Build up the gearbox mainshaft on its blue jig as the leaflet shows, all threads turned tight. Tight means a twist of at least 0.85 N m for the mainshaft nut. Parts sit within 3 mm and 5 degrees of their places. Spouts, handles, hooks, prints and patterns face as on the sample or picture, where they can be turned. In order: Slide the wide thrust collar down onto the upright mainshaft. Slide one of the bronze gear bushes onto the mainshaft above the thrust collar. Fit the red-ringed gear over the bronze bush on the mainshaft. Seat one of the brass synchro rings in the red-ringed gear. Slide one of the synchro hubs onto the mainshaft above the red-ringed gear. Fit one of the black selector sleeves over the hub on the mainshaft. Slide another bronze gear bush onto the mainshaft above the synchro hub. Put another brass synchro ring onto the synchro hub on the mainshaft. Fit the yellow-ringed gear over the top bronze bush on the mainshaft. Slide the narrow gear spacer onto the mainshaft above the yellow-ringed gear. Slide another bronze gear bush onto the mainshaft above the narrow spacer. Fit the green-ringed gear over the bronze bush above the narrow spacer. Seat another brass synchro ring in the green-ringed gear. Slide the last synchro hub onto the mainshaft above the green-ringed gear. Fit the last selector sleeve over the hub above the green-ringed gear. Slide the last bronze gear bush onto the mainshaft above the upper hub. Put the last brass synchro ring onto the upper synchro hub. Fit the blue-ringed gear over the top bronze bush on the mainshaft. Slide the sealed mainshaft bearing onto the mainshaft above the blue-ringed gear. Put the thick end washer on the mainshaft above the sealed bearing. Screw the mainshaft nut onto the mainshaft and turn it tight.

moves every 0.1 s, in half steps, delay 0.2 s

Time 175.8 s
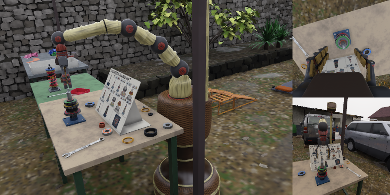C520 R372599606500600500469500595095e473527633

R586534430500496498500
R584538432
R582538433
R584538434498498500500
R584538434498496500500
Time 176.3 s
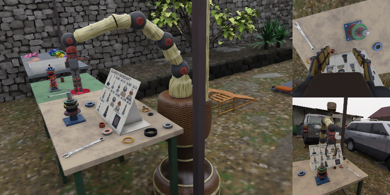C520 R393604589500600501467499594083e488517628

R583538436
R581538435
R583538436498498498500
R583538436498496500500
R583538436
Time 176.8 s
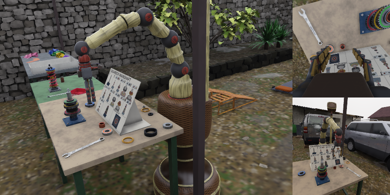C520 R412614574500600500465500594083e499512623

R581538435500498500500
R581538435500498498500
R581538435498496498500
R581538437
R581538437498498500500
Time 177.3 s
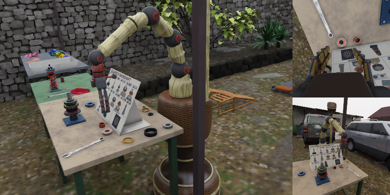C520 R435625555500600501463499593083e507512616

R581538435498498500500
R581538435498496500500
R578540439
R566554449498496500500
R551566462
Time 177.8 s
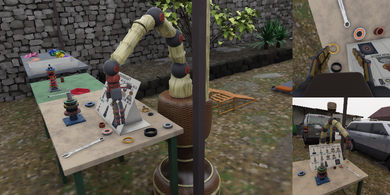C520 R455636538500600500460500592084e514513608

R528562481
R509544494
R502520502
hold
hold
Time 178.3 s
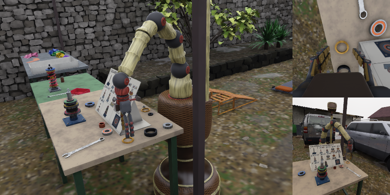C520 R464650531500600500459500591083e514519600

R502496502
hold
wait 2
R497496505
hold
hold
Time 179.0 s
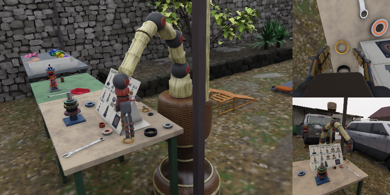C520 R464651531500600500459500591084e514519600

hold
R502510502
R503526505
R503538507
R501538504500500500490
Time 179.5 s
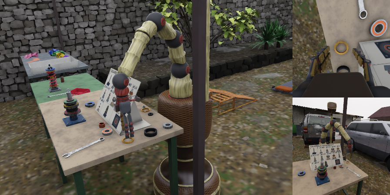C520 R464651531500600499459500591084e514519600

R501532504
R501524504
R502510502
hold
hold
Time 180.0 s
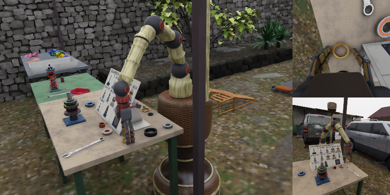C520 R464661532500600500459500591079e511523597

R502496502500500500460
R502496502500500500460
R502496502500500500460
R501498504500500500460
R499498504500500500490
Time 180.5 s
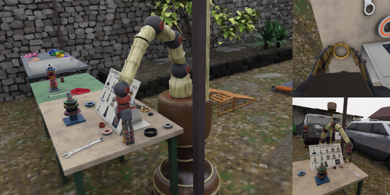C520 R464661532500600500459500591067e511524597

R500498502500500500490
R500498502500500500490
R502498502
hold
hold
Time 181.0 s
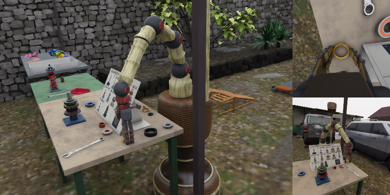C520 R464661532500600500459500591062e511524597

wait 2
R502480502
R502458502
R500426500
R497406503
R488392510
R477392520
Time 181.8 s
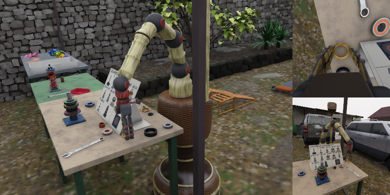C520 R464652532500600500459500591062e513520599

R458404534
R443420549
R428442560
R422456567
R418466570
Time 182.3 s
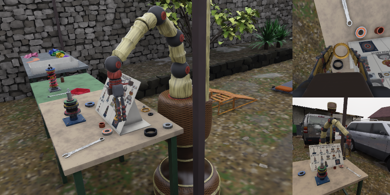C520 R455628539500600499459501591062e516512609

R418466570
R419468573
R419468573
R418468570
R418468570
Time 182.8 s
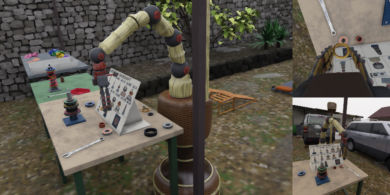C520 R436621555500600500459501591062e509510617

R418468570
R418468570
R418468570
R420468571
R418468570
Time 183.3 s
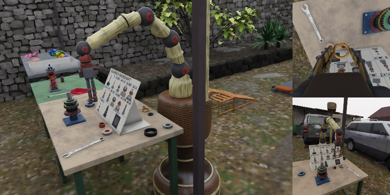C520 R412613574500600500459500591062e500512623

R418466570
R420470571500500500500
R420468571
R418470570
R418468570
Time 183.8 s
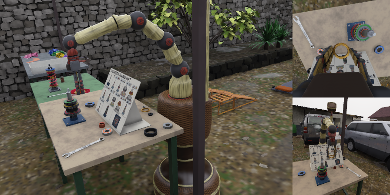C520 R391606591501600500459501591062e488517628

R422470567
R432476561
R454496543
R477512524
R494512507
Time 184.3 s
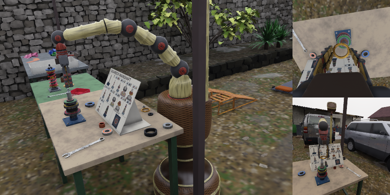C520 R372599606501600500459501591062e473527633

hold
hold
hold
R502498498
R503498497
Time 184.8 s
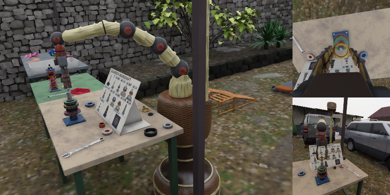C520 R368602609500600500459500591062e471529634

R505498495
hold
hold
hold
hold
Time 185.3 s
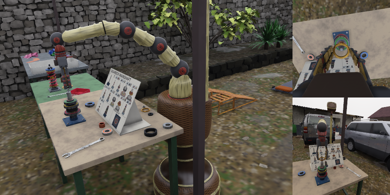C520 R369602608500600500459500591062e471530633

R502512500
R502530500
R504552501
R502562500
R504566501
R504562501
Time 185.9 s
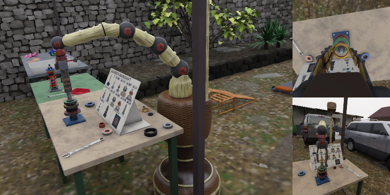C520 R368610608501600500459500591062e470531633

R504548501
R504532501
R504520499
R504516499
hold
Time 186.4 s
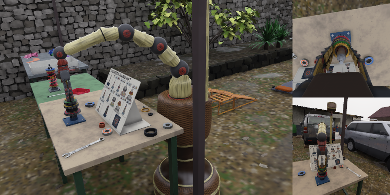C520 R368623609500600500459500591062e469533633

R502500500
hold
hold
R502500500500500500515
hold
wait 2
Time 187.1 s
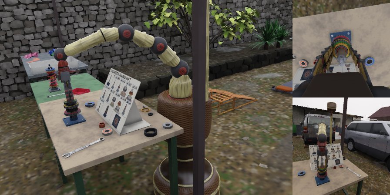C520 R368625608500600500459500591062e469534633

hold
hold
hold
hold
hold
hold
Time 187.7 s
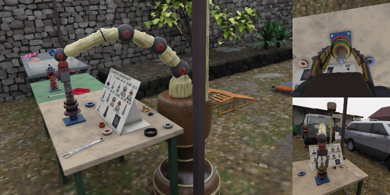C520 R368625609500600500459500591078e468534633

hold
hold
R504494501
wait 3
R502478500
R504456501
R506424499
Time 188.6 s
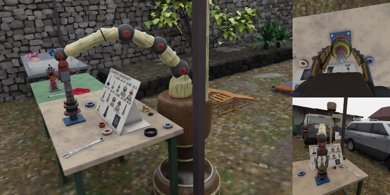C520 R368625609500600500459500591078e469534633

R515408497
R533400491
R555406483500500500497
R579426476500500500497
R596446471
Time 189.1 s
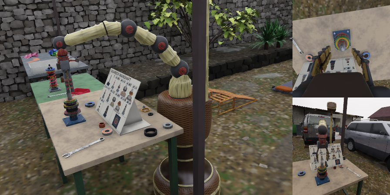C520 R371608608500600500459500591078e473528633

R607466469
R609474468
R609478468
R609478468500498498500
R609478468
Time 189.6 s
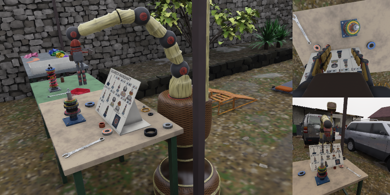C520 R397595601499600500459500591075e494511634

R609478468
R607478467
R607478469
R609478470
R609478470
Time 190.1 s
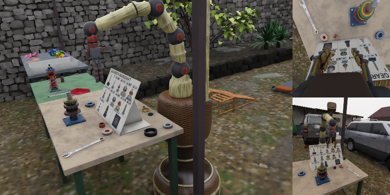C520 R425590593499600500458499591075e516501636

R607478469
R607478469
R607478469
R609478470
R607478469498498498500
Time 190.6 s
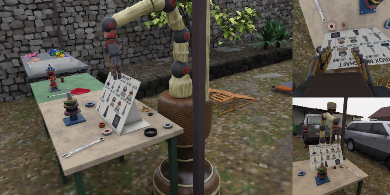C520 R452586585499600500458499591075e536496642

R607478469
R607478469
R607476469
R607476469
R607478469
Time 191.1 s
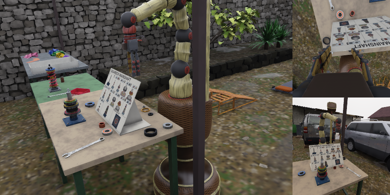C520 R479581577499600500457500590075e550494650

R609478470
R609482470
R607496469
R598518470
R576554477
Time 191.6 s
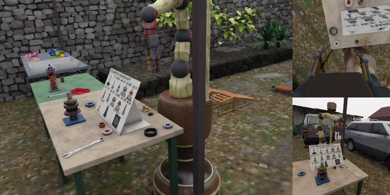C520 R507577569499600500457500590075e557494660

R550584486
R526604495
R508610500
R502612502
R502612502500498500500
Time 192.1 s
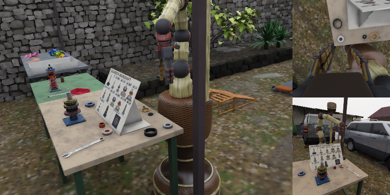C520 R521595565500600500457500590075e555495660

R502610502
R502610502
R499610504
R501610504
R502606502
